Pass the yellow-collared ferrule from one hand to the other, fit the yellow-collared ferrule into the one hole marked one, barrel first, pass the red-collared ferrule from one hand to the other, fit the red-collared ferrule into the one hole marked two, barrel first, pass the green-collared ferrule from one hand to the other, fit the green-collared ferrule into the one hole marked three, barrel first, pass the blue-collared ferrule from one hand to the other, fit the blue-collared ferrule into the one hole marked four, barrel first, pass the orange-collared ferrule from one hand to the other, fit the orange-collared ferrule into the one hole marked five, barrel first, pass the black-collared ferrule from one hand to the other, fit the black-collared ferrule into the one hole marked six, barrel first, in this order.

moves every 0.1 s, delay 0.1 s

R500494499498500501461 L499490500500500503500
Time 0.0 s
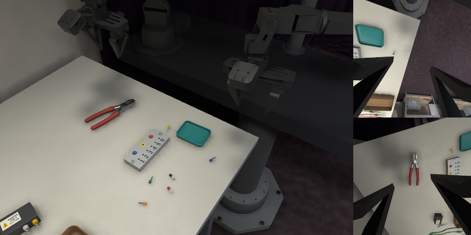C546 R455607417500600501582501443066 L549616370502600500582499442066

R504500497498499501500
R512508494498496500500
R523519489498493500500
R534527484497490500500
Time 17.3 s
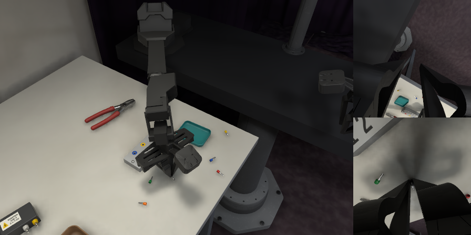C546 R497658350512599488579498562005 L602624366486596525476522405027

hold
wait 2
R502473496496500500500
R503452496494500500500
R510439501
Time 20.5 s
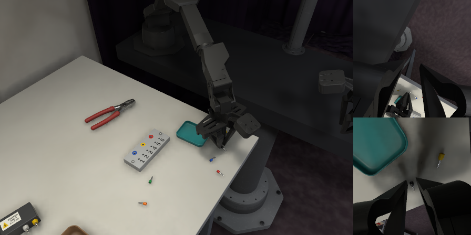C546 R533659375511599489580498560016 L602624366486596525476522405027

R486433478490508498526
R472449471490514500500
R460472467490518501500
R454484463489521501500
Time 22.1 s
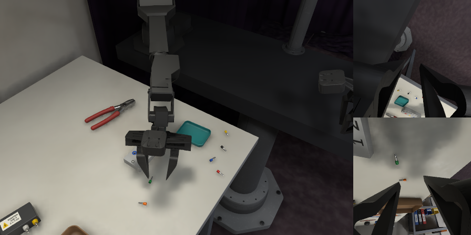C546 R486647338492588452599501486042 L602624366486596525476522405027

R485503480
R495500487
hold
hold
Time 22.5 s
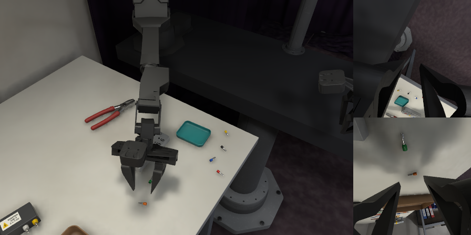C546 R480652334490585449598499479042 L602624366486596525476522405027

hold
R501488494
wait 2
R501494489497500500491
R500499484
R500504484
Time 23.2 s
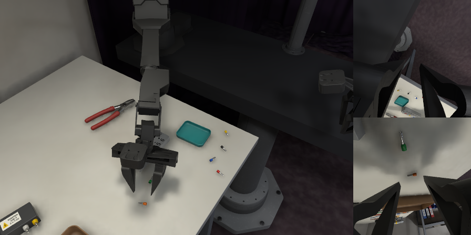C546 R480652333490585448598499479033 L602624366486596525476522405027

R499503487
R499499489
R499496491
R499495494
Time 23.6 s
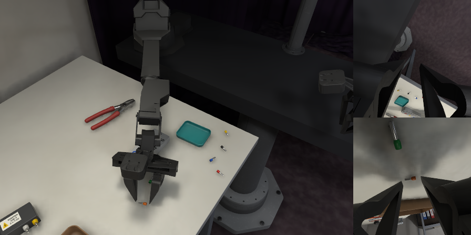C546 R480657330490585449598499479033 L602624366486596525476522405027

R499495495498500500500
hold
R499493496498500500495
hold
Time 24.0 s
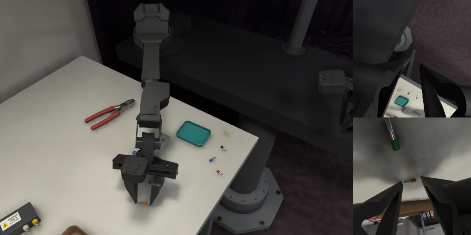C546 R480658329490585449598499479033 L602624366486596525476522405027

hold
hold
R500493496498500500471
hold
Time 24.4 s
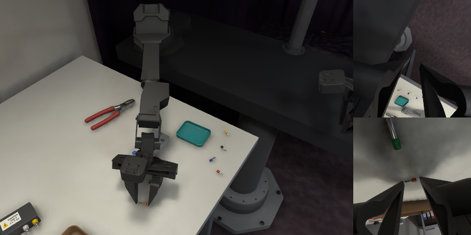C546 R480658329490585449598499479019 L602624366486596525476522405027

hold
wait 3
R502472497496500500500
R505452498495500500500
R513437505496503500500
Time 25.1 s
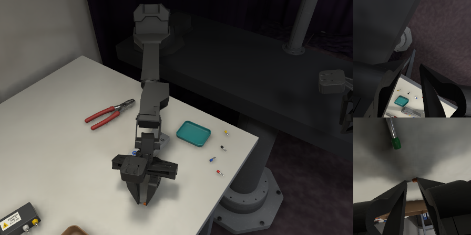C546 R480658330489585449598499479018 L602624366486596525476522405027

R522427512496507499500
R536435520496513499500
R547452527498516499500
R554467531499518499500
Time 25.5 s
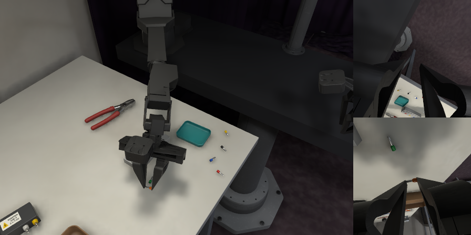C546 R488646337484586452594498465018 L602624366486596525476522405027

R557473532499518499500
R554474532498519500500
R551475533498520500500
R550482533498520501500
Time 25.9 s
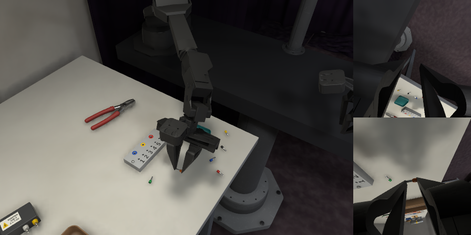C546 R506646348474588460583499444018 L602624366486596525476522405027

R551488533499520502500
R552487533498520502500
R554487533498520503500
R554490533497520503500
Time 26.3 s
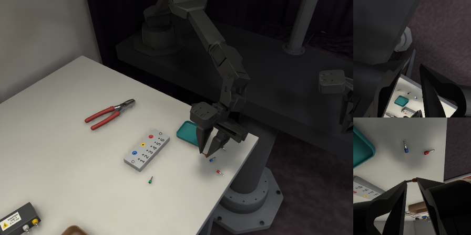C546 R522645360464587468567500425018 L602624366486596525476522405027

R553492533497520503500
R549498530496519503500
R543506526496517503500
R530517517497511502500
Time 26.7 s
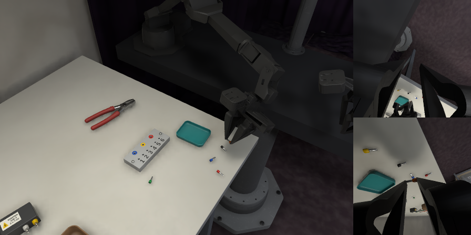C546 R538647372454585475548501412018 L602624366486596525476522405027

R516523508498506501500
R505522500
R500517495
R500508494
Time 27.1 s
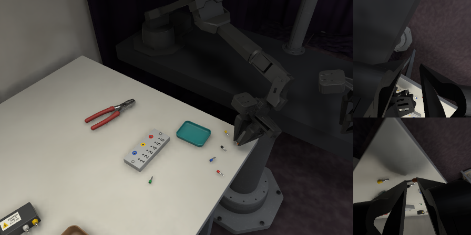C546 R542657375451585478544502410018 L602624366486596525476522405027

hold
hold
hold
R501495496498500499513
hold
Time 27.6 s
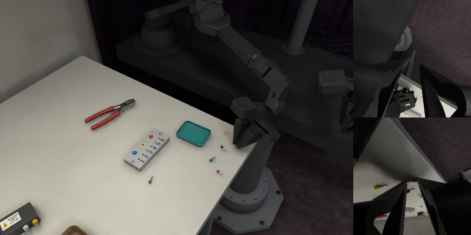C546 R542658375451584478544501410018 L602624366486596525476522405027

hold
hold
R503484495497500499500
R506463494496500498500
R500448491497498497500
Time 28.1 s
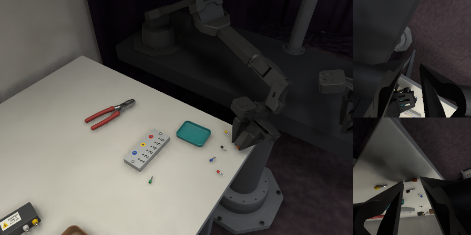C546 R542658374451584477544501410031 L602624366486596525476522405027

R489441488499494495500
R473442480500489493496
R455452473501486492500
R442466468503484492500
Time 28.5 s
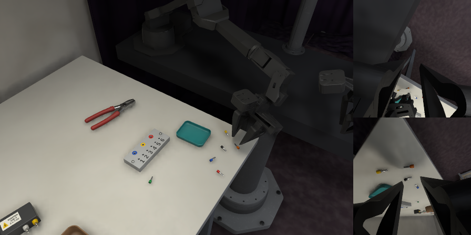C546 R539647372456586477552504415027 L602624366486596525476522405027

R437475467503483492500
R438478468503482491500
R442478468502481491500
R446482469502480491500
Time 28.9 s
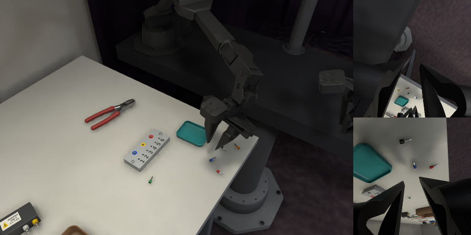C546 R519646363467591477569507428027 L602624366486596525476522405027

R446490469502480492500
R446492470501480492500
R446492470500481492500
R448495472500482492500
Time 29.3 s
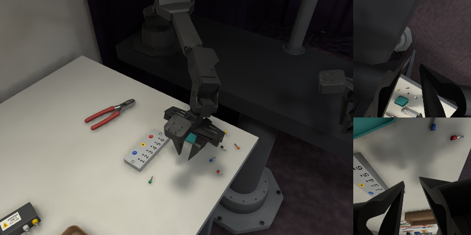C546 R501647355480595477585505448027 L602624366486596525476522405027

R454496474500484493500
R465499477499488494500
R479504482498493496500
R491505487
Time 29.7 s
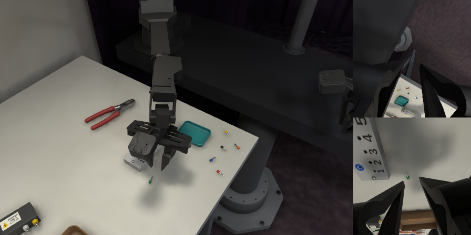C546 R486649347490597477593500464027 L602624366486596525476522405027

R499500491497498499500
hold
hold
hold
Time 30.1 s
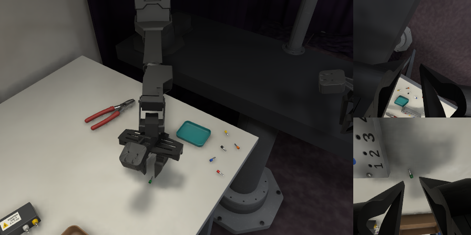C546 R484652346492597477594499466027 L602624366486596525476522405027

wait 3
R501495493497500500490
R500500491
R499504491
R499503491
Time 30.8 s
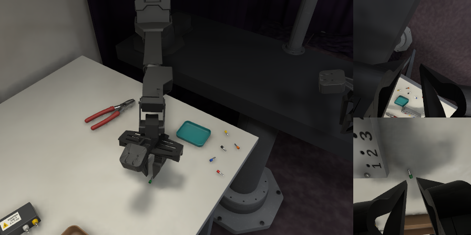C546 R484654346492597477594499466017 L602624366486596525476522405027

R499501492
R498498492
R498497494
R498496495498500500500
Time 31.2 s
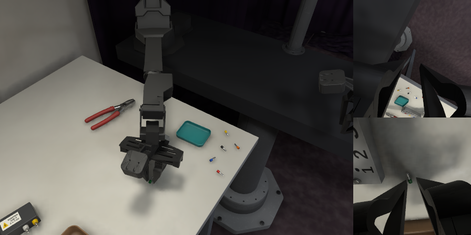C546 R484658345492597477594499466017 L602624366486596525476522405027

R499495495
R499495496
R499494496498500500495
hold
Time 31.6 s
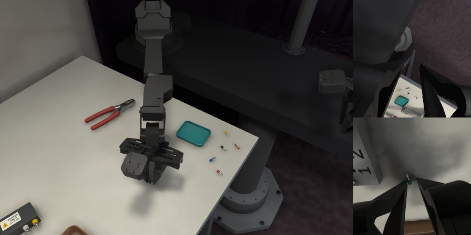C546 R484658345492597477594500466016 L602624366486596525476522405027

R500494496498500500487
hold
hold
hold
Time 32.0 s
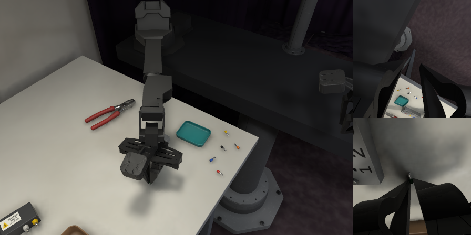C546 R484658345492597477594500466005 L602624366486596525476522405027

R503471495496500500500
R506450495494500500500
R514437499
R524430502494500500500
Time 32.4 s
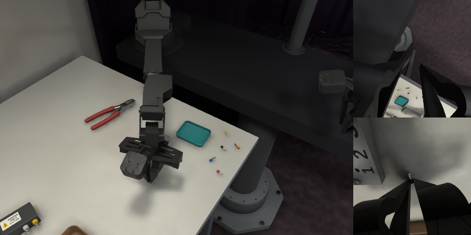C546 R484655345492597477594500465005 L602624366486596525476522405027

R538441507
R550457511496498500500
R558469513
R562473513
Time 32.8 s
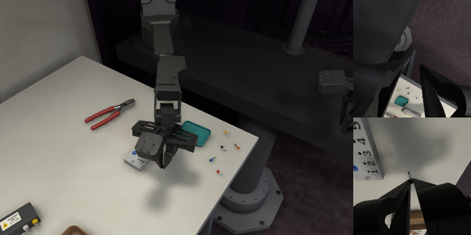C546 R497646349491597477594500465005 L602624366486596525476522405027

R562474513
R561475513495498499500
R559483513496498499500
R558491511497499500500
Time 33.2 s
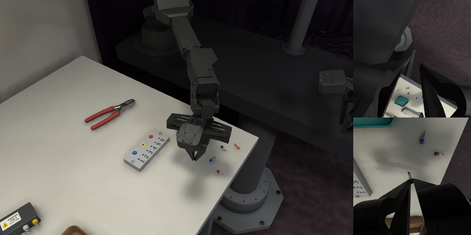C546 R517647355492597477594500467005 L602624366486596525476522405027

R556498509497499500500
R550506506
R535518504
R517523500
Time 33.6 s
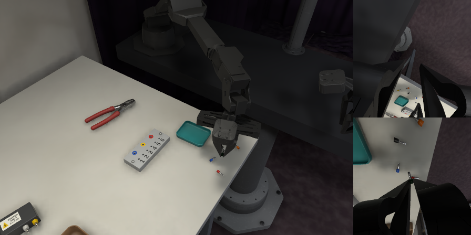C546 R533651359492597477595501468005 L602624366486596525476522405027

R504520497498500499500
R498517497
R497509498
R499502498
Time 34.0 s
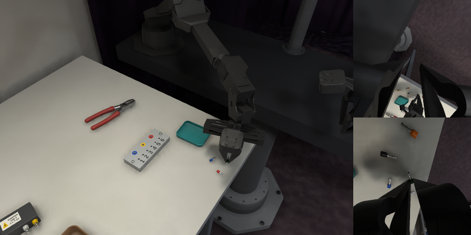C546 R534658359492597476595500468005 L602624366486596525476522405027

hold
hold
hold
R500495497499501500511
hold
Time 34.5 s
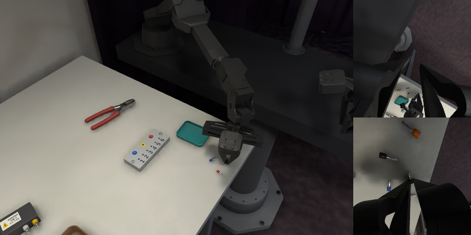C546 R534659360492597476595500468010 L602624366486596525476522405027

hold
hold
R501483495497500499500 L492496500500502503500
R503462492495500498500 L481499503500506504500
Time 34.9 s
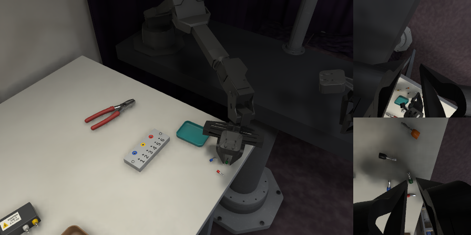C546 R535659360492597477595500468016 L602624366486596525476522405027

R500445493495498496500 L467502506501511506500
R492432496497496493500 L454504510501515508500
R480428498498494488511 L446505513501518509500
R465437502500493484500 L442506514501519510500
